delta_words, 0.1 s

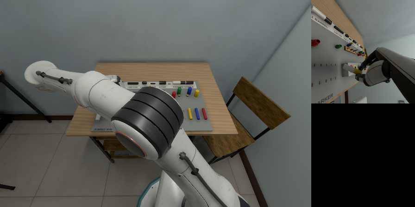R -144 482 390, 53 81 -25, 64 -19 74, 0, tips 32 49 178, 31 85 179, 8 51 103, -13 47 96, -28 48 88. Camera 1435, 0 78 63, 100 0 0

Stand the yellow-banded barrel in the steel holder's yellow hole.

R right 15 up 9 away 5 tipnear 4 ccw 6 tipright 6t500507498i499492497m500500500r500500499l501500501
